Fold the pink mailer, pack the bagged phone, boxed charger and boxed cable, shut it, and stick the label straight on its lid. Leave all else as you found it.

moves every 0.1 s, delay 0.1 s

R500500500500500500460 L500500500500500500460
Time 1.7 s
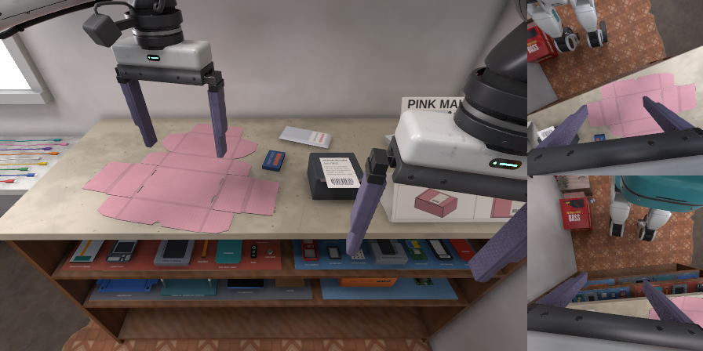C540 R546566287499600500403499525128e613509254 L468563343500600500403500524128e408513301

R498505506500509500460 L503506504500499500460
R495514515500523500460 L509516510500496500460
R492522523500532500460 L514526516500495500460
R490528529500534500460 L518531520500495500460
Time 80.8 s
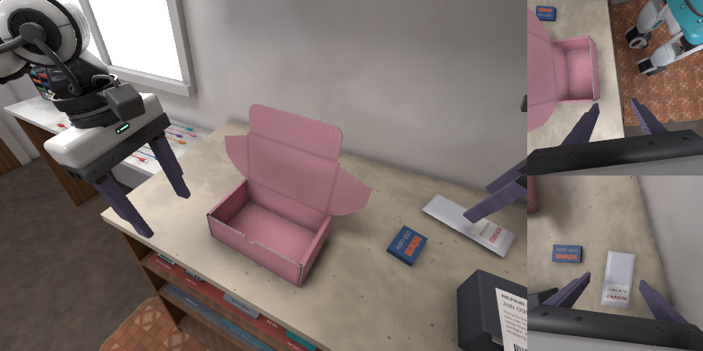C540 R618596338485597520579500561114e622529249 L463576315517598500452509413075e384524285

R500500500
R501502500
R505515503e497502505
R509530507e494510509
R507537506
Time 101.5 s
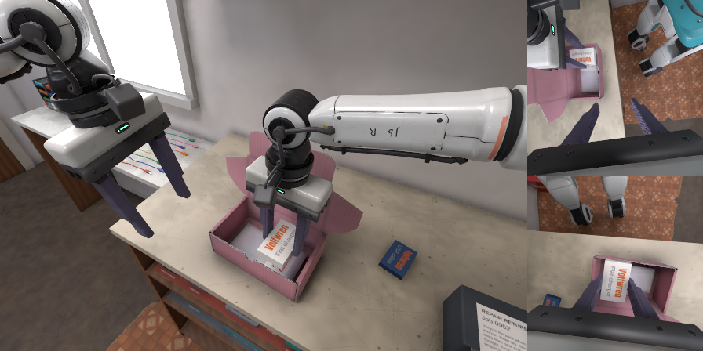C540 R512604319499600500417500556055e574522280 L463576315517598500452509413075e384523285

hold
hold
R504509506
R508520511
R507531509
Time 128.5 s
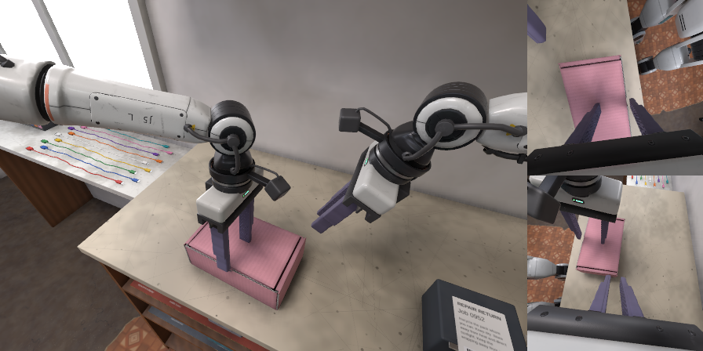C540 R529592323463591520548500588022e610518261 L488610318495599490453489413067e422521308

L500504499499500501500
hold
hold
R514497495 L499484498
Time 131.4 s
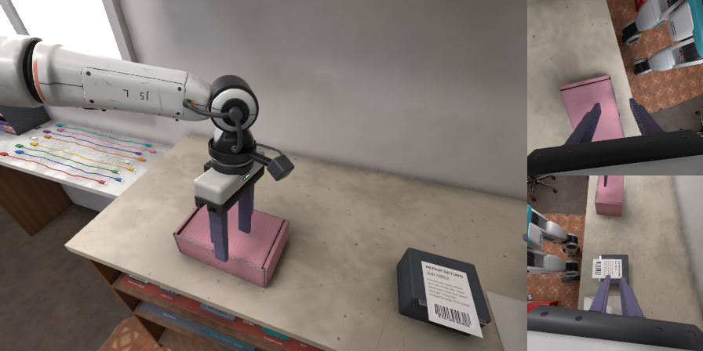C540 R599577297463591520548500588022e635527203 L488601317494599489453487413067e423516306

R500500499 B440504433
B442504435
B447503440
B456502450
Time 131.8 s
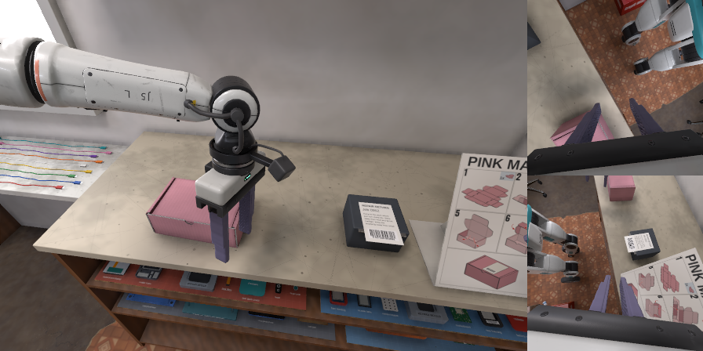C540 R599577297463591521548500588022e635527204 L489601317494599489453488413067e423516306

B467502462
B480501476
R499501503 L499501502 B492500491
R499501503 L499501502
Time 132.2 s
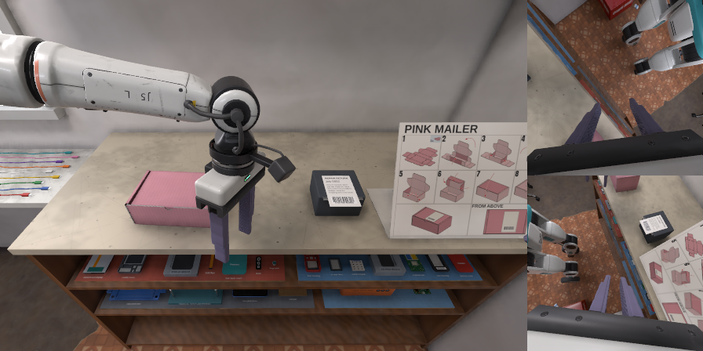C540 R599577297463591521548499588022e636527210 L489601317494599490453488413067e422516308

hold
hold
hold
hold
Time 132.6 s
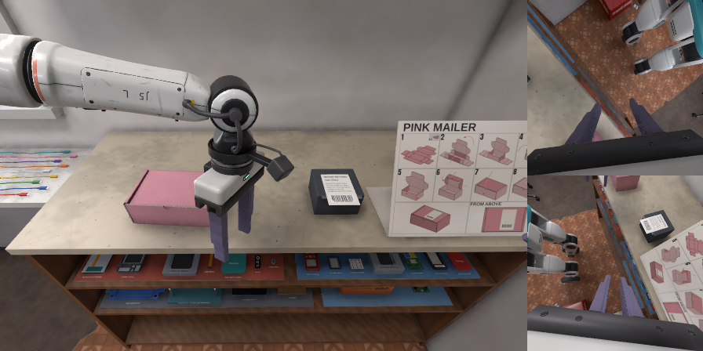C540 R598577297463591520548500588022e636527210 L488601317494599489453488413067e422516307

L500500500
hold
hold
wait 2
Le497510502
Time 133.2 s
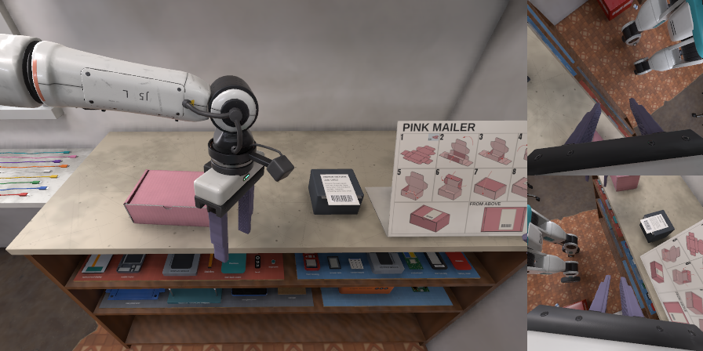C540 R598577297463591520548500588022e636527210 L488601317494599489453488413067e421516307

Le494519503
Le494522503
Le496523503
L509502504505498498460e498522503
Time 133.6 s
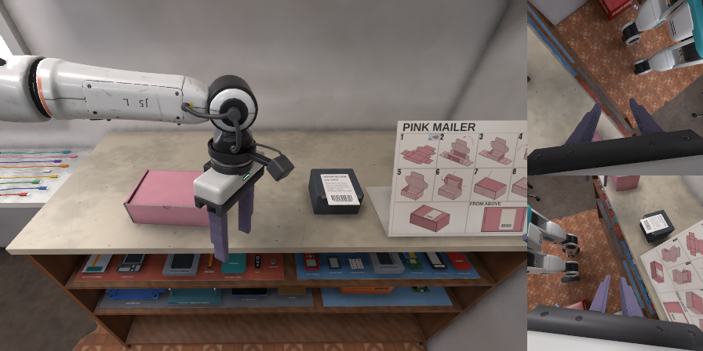C540 R598577297463591520548500588022e636527210 L488600317494599489453488413067e419525308

L525504511515493493460e504513503
L540506517521490491460e512501504
L551507521523489490500e528499507
L557507523524489491500
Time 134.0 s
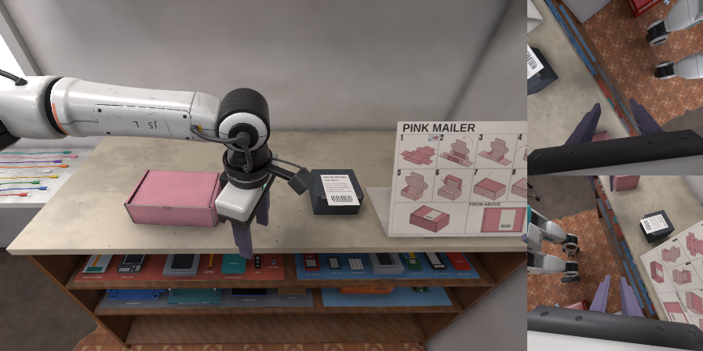C540 R598577297463591520548500588022e636527210 L504603324506598517465518408067e426528311

L557506523525490492500
L556506523526490493500
L556505523526490493500
L555504524526489495477
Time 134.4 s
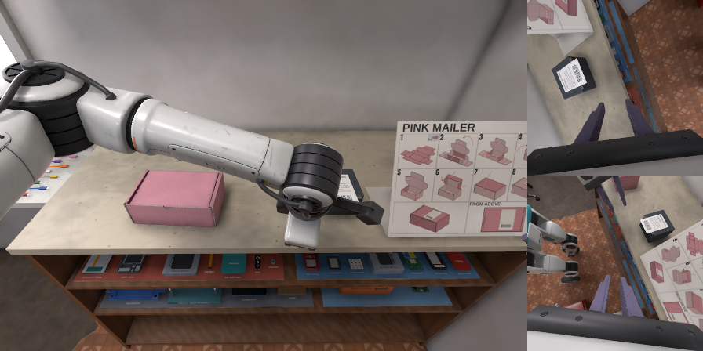C540 R598577297463591520548500588022e636527210 L529606334510584553483554417028e451531312

L554504523526489496500
L546502520525490497500
L532499515524491498500
L518497509520493499500
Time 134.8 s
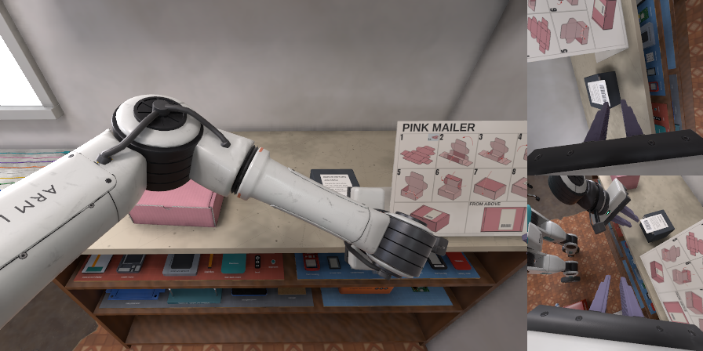C540 R598577297463591520548500588022e636527210 L549607342502559580498580441025e479538303

L509498504512496499500
L503499503505499500500
L500500502502500500500
hold
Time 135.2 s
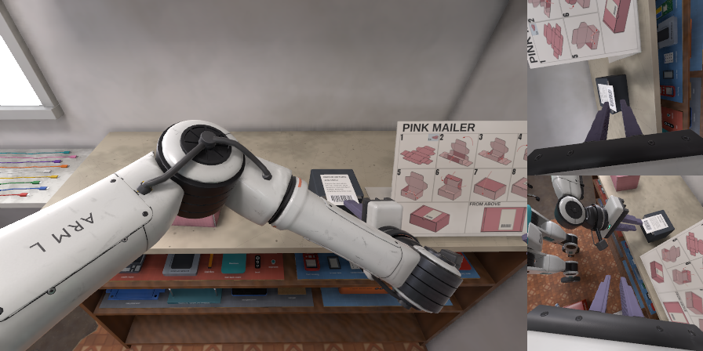C540 R598577297463591520548500588022e636527210 L551606343500550587500587450025e485541299

hold
L500503506
L500507514
L500508521
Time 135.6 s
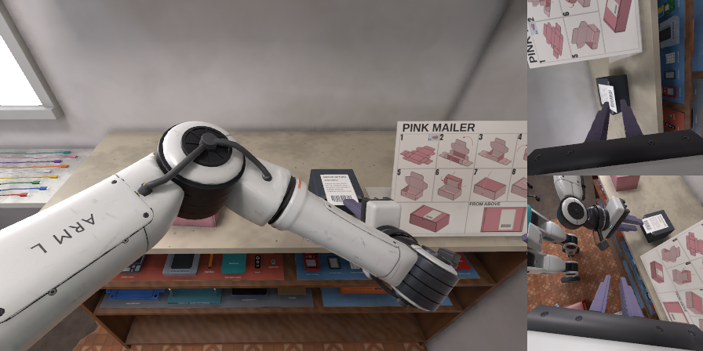C540 R598577297463591520548500588022e636527210 L551608346500550587500587450025e485542300

L500506523
L500504519
L500502514
hold
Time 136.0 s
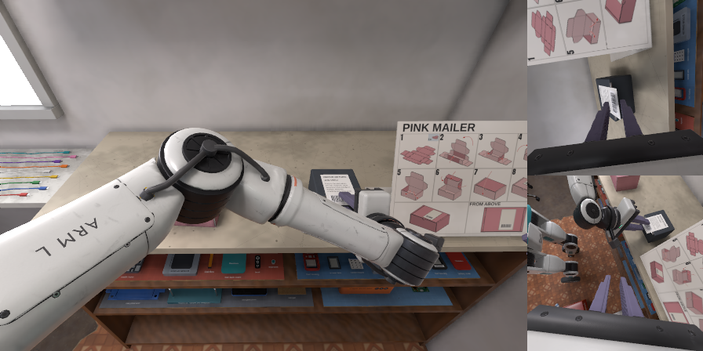C540 R598577297463591520548500588022e636527210 L551610355500550587500587450025e484544300

L500500502
hold
L500499500500500500475
hold
L500500500
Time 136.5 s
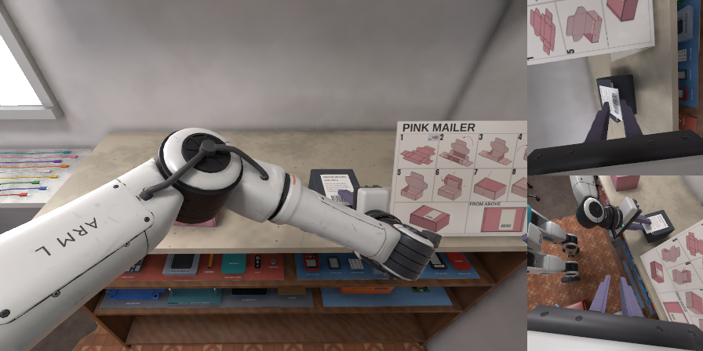C540 R598577297463591520548500588022e636527210 L551610355500550587500587450025e484543300

hold
hold
hold
hold
